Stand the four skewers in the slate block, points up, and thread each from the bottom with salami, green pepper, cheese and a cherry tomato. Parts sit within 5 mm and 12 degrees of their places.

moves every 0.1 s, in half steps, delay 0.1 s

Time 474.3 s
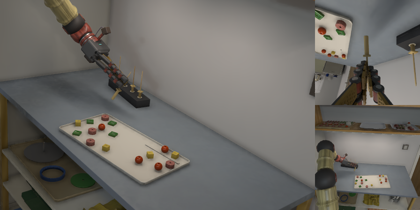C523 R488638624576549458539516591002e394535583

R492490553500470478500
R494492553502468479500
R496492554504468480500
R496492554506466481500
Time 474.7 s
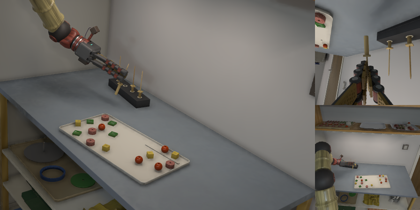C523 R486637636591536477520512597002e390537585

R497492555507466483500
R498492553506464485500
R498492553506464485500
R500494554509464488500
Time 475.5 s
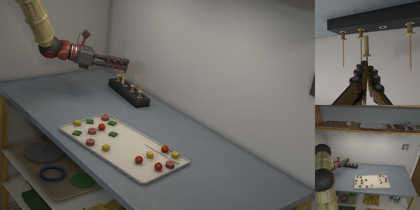C523 R486635661594517528471502596002e391541583

R503502529506476496500
R503508514503486497500
R502512505
R500508500
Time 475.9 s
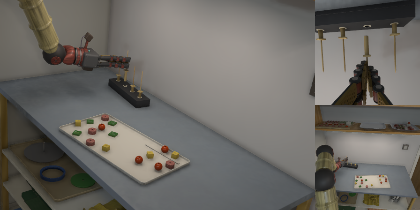C523 R487637667590513542457500591002e394544583

R501498498
hold
hold
hold
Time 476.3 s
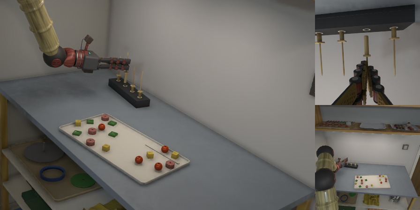C523 R487638667590513542458500591002e394544583

hold
hold
hold
R499494497
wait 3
R502502501502500501500
R502510501
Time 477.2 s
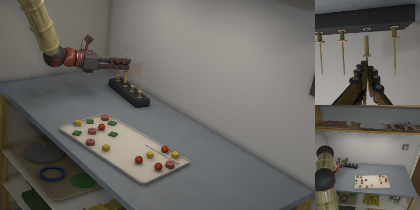C523 R487638667590513542458499591002e394544584

R502516501
R500516500
R499518497
R499518497
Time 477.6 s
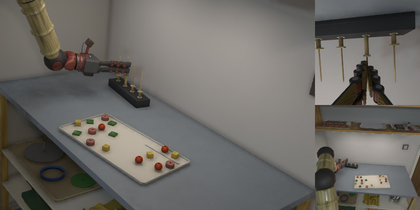C523 R488642668590513542458499591002e395547585

R499524497
R500518500
R499508497
hold
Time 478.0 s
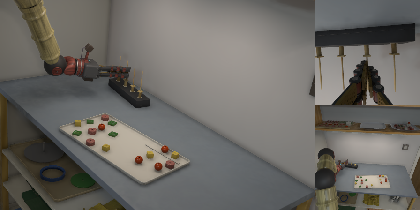C523 R488647668590513542458499591002e396551587

hold
R499496497
R499496497500500500515
hold
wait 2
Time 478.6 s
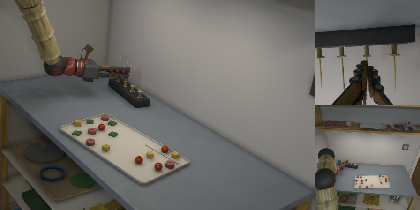C523 R488647668590513542458499591003e396551587

hold
hold
hold
hold
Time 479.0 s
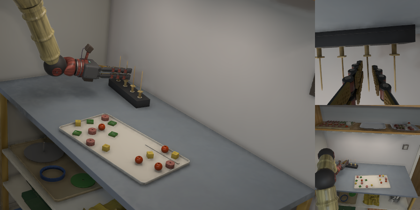C523 R488647668590513542458499591021e396551587

hold
hold
hold
hold
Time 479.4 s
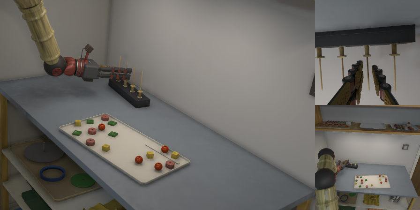C523 R488647668590513542458499591021e396551587

hold
hold
hold
hold
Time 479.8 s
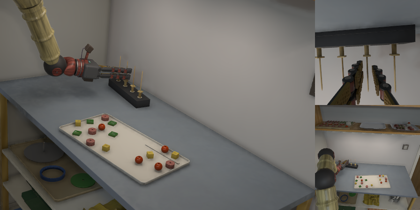C523 R488647668590513542458499591021e396551587

hold
hold
hold
hold
hold
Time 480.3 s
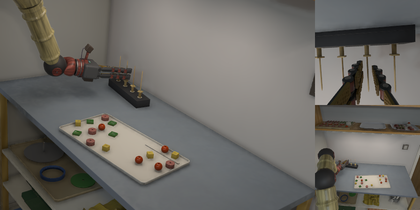C523 R488647668590513542458499591021e396551587

hold
R491492494
R481486488
R465476480
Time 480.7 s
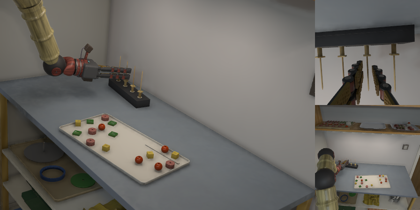C523 R486646667590513542458499591021e395549586

R458468470500502500500
R464474455490516503500
R475486443481534505515
R483496429475544509500
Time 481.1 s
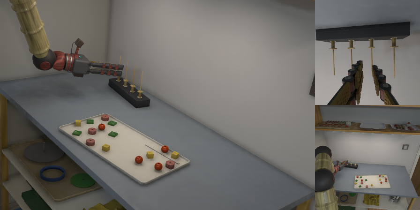C523 R478642658594517531468505595021e388542584

R487502413471548512500
R492502406470550516500
R494506412468548522500
R495508416470544531500
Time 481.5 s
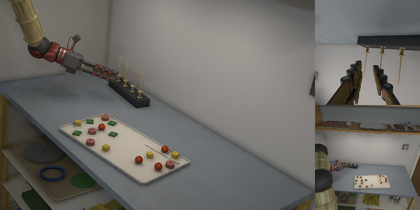C523 R477643640595531493499524597034e385538586

R495508416473542536500
R495504416477540541500
R494508418480538544500
R494508418485534548500
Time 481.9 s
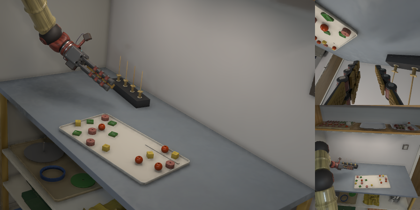C523 R475645623576552461516543589036e390533584

R492508417490530552500
R493504420497526555500
R493504420506522556500
R492506422515518555500
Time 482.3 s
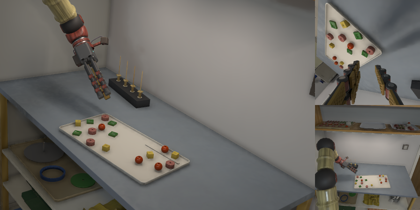C523 R474648606543574448514551585036e398528575

R492506422521514556500
R492504422529510552500
R494504422535506548500
R494504422541504542500
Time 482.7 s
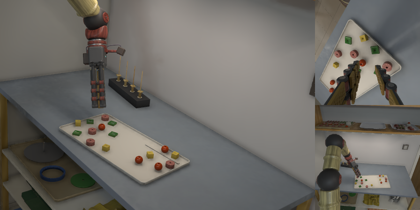C523 R472650590508592463503537593036e406519559

R495504425545504537500
R498502435543502528500
R497502447538500519500
R498500462528500511500
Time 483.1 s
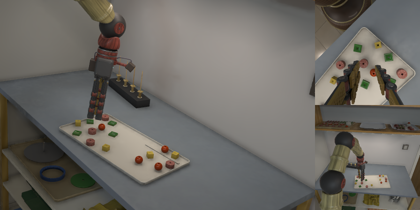C523 R471651576487599493499507600036e411514542

R499498476517502507500
R498498488
R500498496502500501500
hold
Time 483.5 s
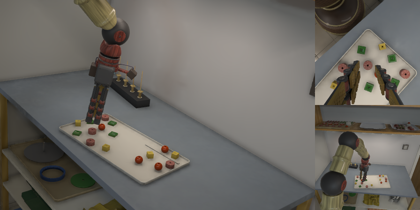C523 R471651573484599501500499600036e411513538

hold
R498506499
R498520499498500499500
R498534499
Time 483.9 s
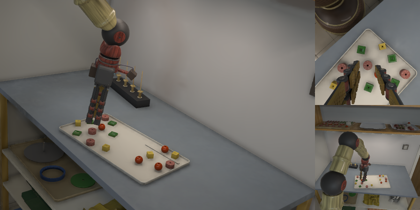C523 R471654574484599500499500600036e412514538

R498542499
R499536497500500500500
R497524497
R499512497
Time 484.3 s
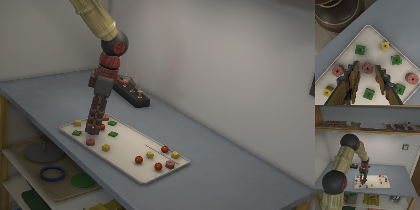C523 R471662574483599499499500600036e416518540

hold
hold
R499496497500500500477
hold
hold
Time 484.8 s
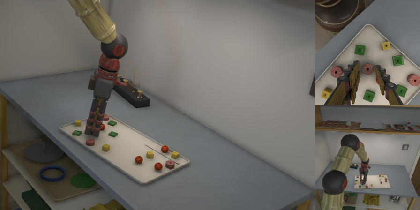C523 R471662574484599499499501600036e416518541

hold
hold
hold
hold
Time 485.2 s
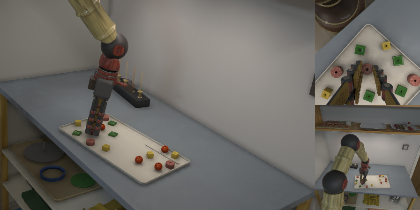C523 R471662574484599499499501600025e416518541

hold
hold
hold
R498488499
R498476499
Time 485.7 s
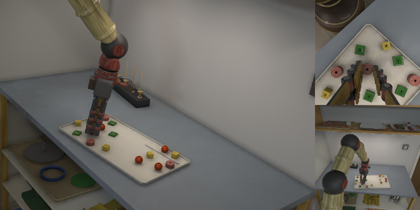C523 R471662574483599499499501600024e416518540

R500458500
R503446503
R507442514
R512446524
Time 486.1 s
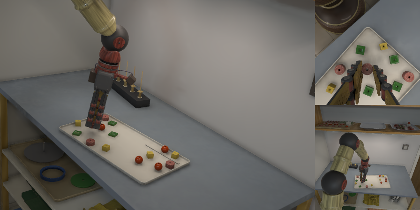C523 R471653574484599499499500600024e412514539

R511462522
R508476512
R503488503
hold
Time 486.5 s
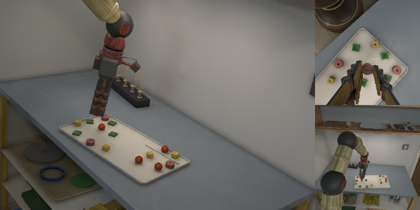C523 R473647579483599499499501600024e411513540

hold
R499496497
hold
R502494501
R503492508500504500500
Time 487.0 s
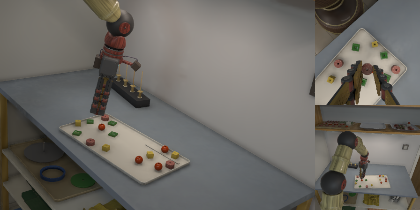C523 R473646579484599499499501600024e411513540

R509488521500510500500
R518484535500516500500
R525478551499524497500
R532472565499530497500
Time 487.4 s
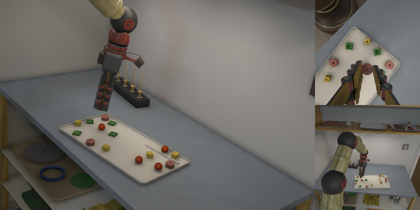C523 R477644586484599500511502599024e413515543

R536466572499534497500
R537466575501536498500
R539466576501536496500
R539466576501536496500
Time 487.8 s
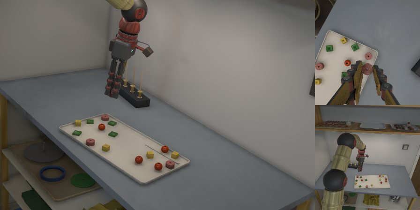C523 R485637603486599503536502593024e416519549

R539466576503536499500
R537466575503536499500
R539464576503536499500
R537464575503536499500
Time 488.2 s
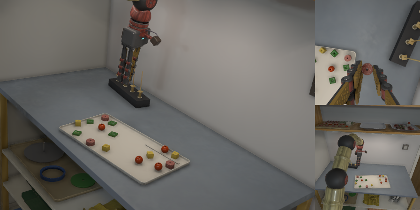C523 R494630619488599507560502580024e420526557

R537466575504536500500
R537468575504536501500
R534470567504532501500
R530474555504528500500
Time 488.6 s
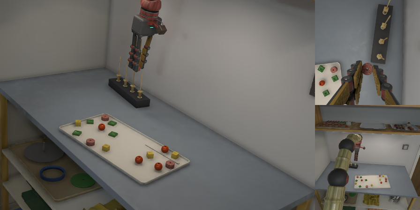C523 R502624636490599511578501562024e426537565

R520478540504520500500
R511484526503512499500
R504492512503508499500
R501494503
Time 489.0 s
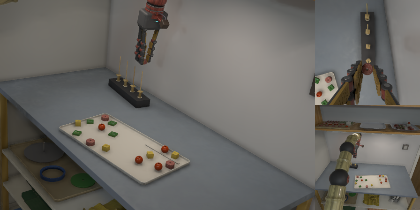C523 R505622643491599513585500553024e428542568

hold
hold
hold
hold
hold
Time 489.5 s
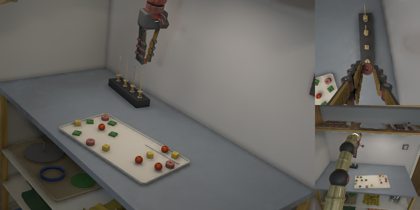C523 R505621643492599514585500552024e428542568

R499504497
R499514497
R499526497
R497528497
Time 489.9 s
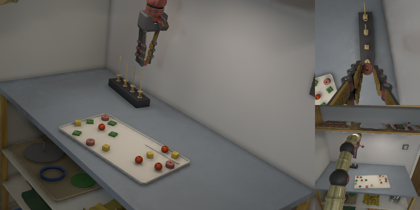C523 R505625643492599514585500552024e428543568

R497526497
R497520497
R497520497
R499524497
